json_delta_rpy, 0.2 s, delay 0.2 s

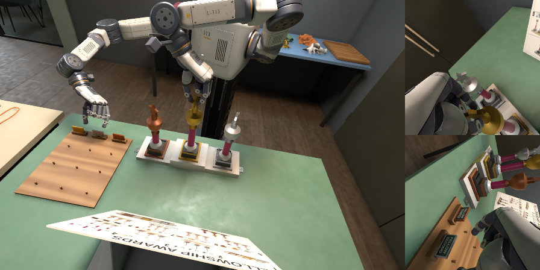R 656 -239 868, 54 19 -82, -33 94 0, 38, tips 15 10 124, 15 83 126, 6 44 74, -10 40 66, -21 39 59. L 554 133 1077, 0 0 -100, 17 -99 0, 5, tips 15 -32 124, 15 -61 125, 7 -43 74, -10 -40 66, -22 -39 59. Base. Camera 1009 351 1417, -67 -26 -69, -46 88 12

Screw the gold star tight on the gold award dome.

{"left": {"position": {"x": -0.2, "y": -0.3, "z": -0.1}, "rotation": {"roll": 0.0, "pitch": -0.1, "yaw": -22.8}, "grip": 0.00, "thumb": {"thumb_x": 0.0, "thumb_y": -0.9, "thumb_z": 0.0}, "index": {"index_x": 1.2, "index_y": 2.1, "index_z": 0.1}}}
